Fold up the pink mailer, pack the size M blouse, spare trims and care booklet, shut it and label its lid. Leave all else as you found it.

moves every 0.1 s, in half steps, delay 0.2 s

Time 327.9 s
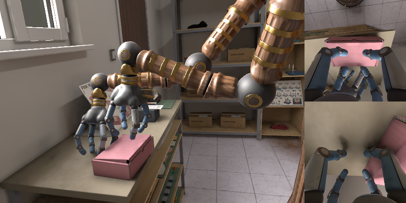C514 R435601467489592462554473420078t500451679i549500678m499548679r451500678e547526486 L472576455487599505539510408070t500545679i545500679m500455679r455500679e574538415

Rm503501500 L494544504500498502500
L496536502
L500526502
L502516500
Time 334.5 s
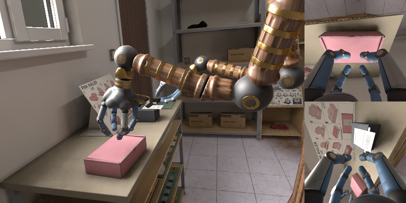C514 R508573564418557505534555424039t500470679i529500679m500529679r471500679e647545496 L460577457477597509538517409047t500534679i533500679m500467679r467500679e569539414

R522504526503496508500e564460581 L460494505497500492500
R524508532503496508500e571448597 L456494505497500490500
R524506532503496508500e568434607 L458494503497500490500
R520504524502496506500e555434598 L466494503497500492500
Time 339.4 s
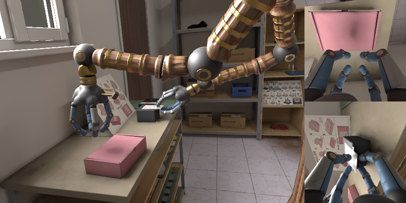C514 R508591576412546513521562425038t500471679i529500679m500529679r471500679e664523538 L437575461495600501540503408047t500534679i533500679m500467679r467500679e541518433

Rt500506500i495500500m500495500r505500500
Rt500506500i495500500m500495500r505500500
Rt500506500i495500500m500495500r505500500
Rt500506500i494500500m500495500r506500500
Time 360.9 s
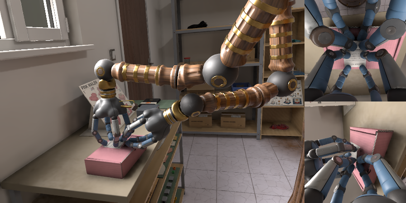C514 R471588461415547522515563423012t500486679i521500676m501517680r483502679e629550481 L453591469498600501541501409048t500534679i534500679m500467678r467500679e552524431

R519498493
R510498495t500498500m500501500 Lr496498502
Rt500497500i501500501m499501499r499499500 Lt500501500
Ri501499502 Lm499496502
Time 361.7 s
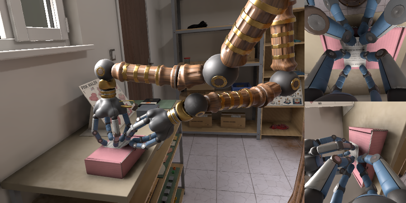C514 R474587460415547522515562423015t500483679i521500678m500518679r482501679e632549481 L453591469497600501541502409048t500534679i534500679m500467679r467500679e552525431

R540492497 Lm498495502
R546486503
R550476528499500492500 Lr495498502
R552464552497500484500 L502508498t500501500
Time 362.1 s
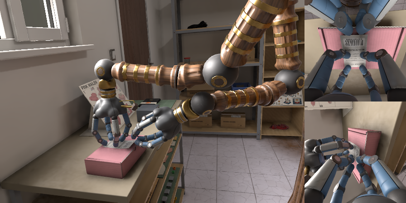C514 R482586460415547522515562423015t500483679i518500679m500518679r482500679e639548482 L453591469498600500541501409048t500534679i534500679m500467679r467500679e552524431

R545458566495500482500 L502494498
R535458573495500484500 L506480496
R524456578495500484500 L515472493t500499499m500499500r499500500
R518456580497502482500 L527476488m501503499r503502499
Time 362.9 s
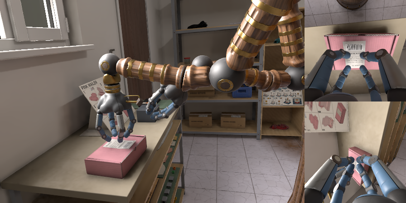C514 R496569491430569517530551419015t500483679i518500679m500518679r482500679e647546486 L461586466498600501541502409049t500533678i534500679m499465679r466500679e559529428

R507476545499502490500 L513516493
R503492514 L504518496
R500498500 L502518498
L502516498e500496504
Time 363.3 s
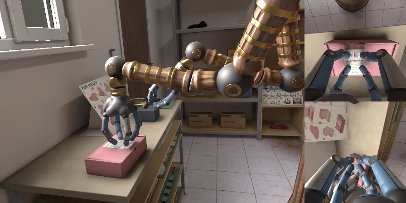C514 R498564502435574516534547418015t500483679i518500679m500518679r482500679e642547486 L464590465498600501541501409048t500533678i534500679m500466679r466500679e562532425

L502508498
L502508496
L502508496
Lt500501501
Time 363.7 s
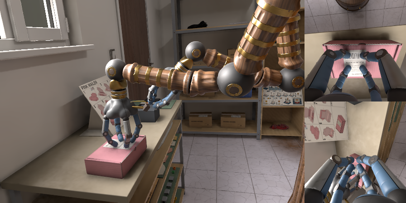C514 R498564502435574516533547418015t500483679i518500679m500518679r482500679e642547486 L464591465498600501541502409047t500533678i534500679m499467678r466500678e562531425

Lm501499501
Lr500499501
hold
Li500499501
R502498498t500497500i502500500m500503500r497500500 L502506494
R506494500500500498500t500491500i508500500m500508500r492500500 L501496492m501499501
R510492505t500486500i514500500m500513500r486500500 L497486486
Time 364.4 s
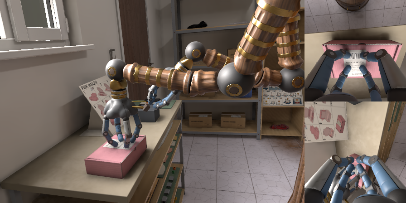C514 R498564502435574516533547418016t500482679i518500679m500518679r482500679e642547486 L464591465498600501541502409047t500534679i534500679m500466679r467500679e562531425

R512490507500500498500t500483500i518500500m500517500r483500500 L491486479
R512490507500500496500t500483500i519500500m500519500r481500500 L490492477
R512490505t500482500i519500500m500519500r481500500 L491502479i500501499m500501499
R512490505498500498500t500482500i519500500m500519500r481500500 L493508485
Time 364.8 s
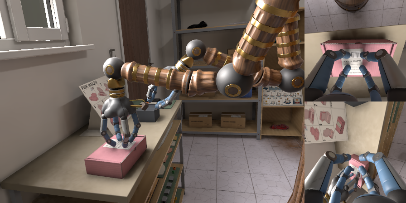C514 R500562504437576516534546418051t500464679i535500679m500534678r465500679e641547486 L463589461498600501541501409049t500534679i534499680m500466680r466499679e561531425

R512492505498500496500t500482500i519500500m500519500r481500500 L497512492r500501499
R512492507t500483500i519500500m500519500r481500500 L500514496
R512490507500500498500
R512490507500500496500 L502506498m499499501
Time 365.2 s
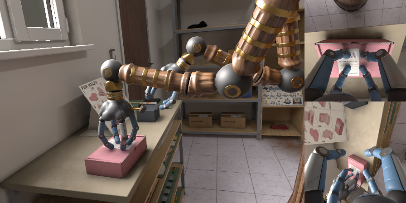C514 R503561506439577516535545418096t500441679i557500679m500557679r443500679e641547486 L461591460498600501541501409047t500534679i534500679m501467678r467500678e560532424

R512492505 L496494500
R510492505500500498500 L486484503t500500499
L473482508t500499499
R504496500 L467490510
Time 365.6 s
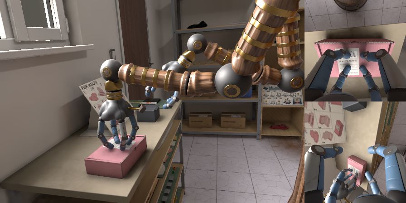C514 R505559507440579515536544418109t500436679i564500679m500564678r436500679e641547486 L460590460498600501541501409048t500534679i533500678m500466679r466500678e559531425

L473500510
L482506505
L490510501e491492509
L498514498
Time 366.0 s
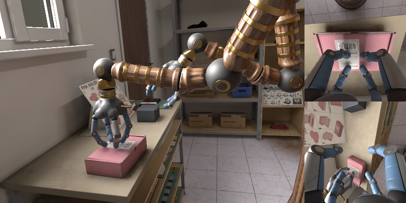C514 R505559508440579515536544418109t500436679i565500679m500564678r436500679e641547486 L454590463499600500541501409048t500533678i533500678m500466679r466500678e553527428

L504510498
L504502494
L503480488500500500500r500500501
L502454478502500502500t500504501i504500501m502495501r496500501
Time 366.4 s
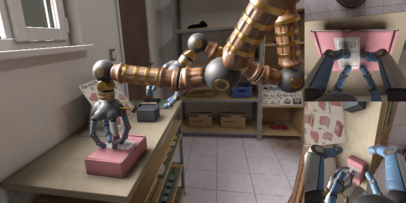C514 R505559508440579515536544418109t500436679i565500679m500564678r436500679e641547486 L453591463498600501541502409047t500533678i533500678m499467678r466500678e554527429

L501440456508500507500t500510500i509500500m501490500r491500500
L503440434511500509500t500515500i514500500m500486500r486500500
R502498496500500500500 L502444418513500513500t500514500i515500500m500485500r485500500e523528464
L503446410515500513500t500509500m500490500
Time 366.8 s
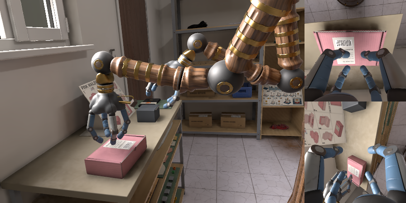C514 R505559508440579515537544418109t500436679i565500679m500564678r436500679e641547486 L453580455493600506541508409065t500542679i541500679m500458679r459500679e557531424

L503448404515500513500
L501448404515500515500
L501448404517500515500e510524453
L501450410515500513500e505518462
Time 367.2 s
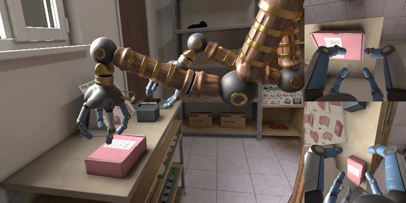C514 R505559508440579515537544418109t500436679i565500679m500564678r436500679e641547486 L453568435482597517539523411083t500551679i551500679m500449679r448500679e562538413

L502470444509500509500e500510478
L501490480e498502494
hold
hold
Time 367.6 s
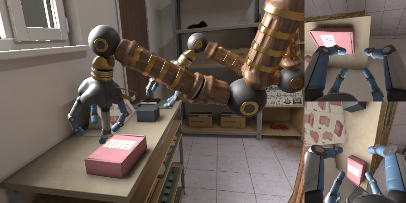C514 R505559507440579515537544418109t500436679i565500679m500564678r436500679e641548486 L452561423476594525537532413083t500551679i552500679m500449679r448500679e563541407

L502500498
hold
hold
L502500496
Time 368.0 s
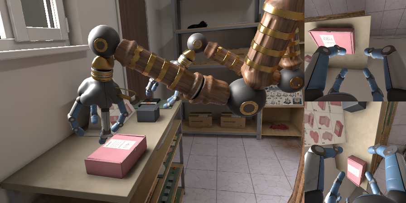C514 R505559508440579515537544418109t500436679i565500679m500564678r436500679e641547486 L452561424476594524537532413083t500551679i552500679m500448679r448500679e563541407

hold
hold
hold
hold
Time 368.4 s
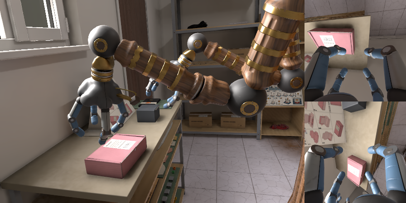C514 R505559508440579515537544418109t500436679i565500679m500564678r436500679e641547486 L452562423476594524537532413083t500551679i552500679m500448679r448500679e563541407

hold
L502498498
hold
hold
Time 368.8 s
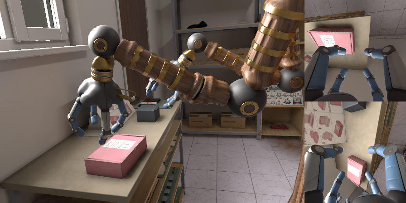C514 R505559508440579515537544418109t500436679i565500679m500564678r436500679e641547486 L452561423476594524537532413083t500551679i552500679m500448679r448500679e563541407

hold
hold
hold
hold
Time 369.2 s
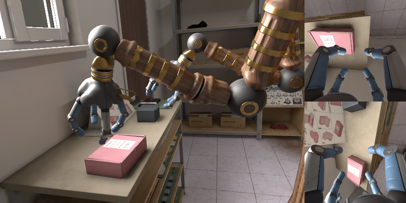C514 R505559508440579515537544418109t500436679i565500679m500564678r436500679e641547486 L452561423476594524537532413083t500551679i552500679m500448679r448500679e563541407

done
